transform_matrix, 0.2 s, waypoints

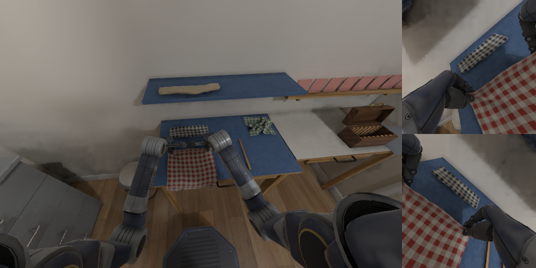R 517 -85 856, 2 0 -100, 100 4 1, 0, tips 16 42 126, 25 50 126, 9 52 127, -10 43 56, -22 42 51. L 518 109 855, 1 -1 -100, -100 3 -1, 0, tips 15 -43 125, 24 -52 126, 4 -49 126, -10 -43 56, -22 -42 51. Base. Head -6 49. Camera 111 -8 1443, 65 -7 -75, -10 -100 0
right matrix: -0.042 0.999 0.015 0.517 0.999 0.042 -0.002 -0.085 -0.002 0.015 -1.000 0.856; gripper: 0.000; thumb: 0.016 0.042 0.126; index: 0.025 0.050 0.126; middle: 0.009 0.052 0.127; ring: -0.010 0.043 0.056; little: -0.022 0.042 0.051
left matrix: -0.031 -0.999 0.014 0.518 -0.999 0.030 -0.014 0.109 0.013 -0.014 -1.000 0.855; gripper: 0.000; thumb: 0.015 -0.043 0.125; index: 0.024 -0.052 0.126; middle: 0.004 -0.049 0.126; ring: -0.010 -0.043 0.056; little: -0.022 -0.042 0.051
base: 0.000 0.000 0.000
head: -0.099 0.850

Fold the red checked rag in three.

right matrix: -0.042 0.997 -0.070 0.537 0.999 0.042 -0.002 -0.085 0.001 -0.070 -0.998 0.852; thumb: 0.017 0.064 0.118; index: 0.021 0.040 0.122; middle: 0.005 0.039 0.120; ring: -0.010 0.042 0.056; little: -0.021 0.042 0.051
left matrix: -0.029 -0.997 -0.072 0.539 -0.999 0.030 -0.015 0.110 0.017 0.072 -0.997 0.851; thumb: 0.017 -0.061 0.117; index: 0.022 -0.042 0.122; middle: 0.005 -0.041 0.121
head: -0.101 0.850
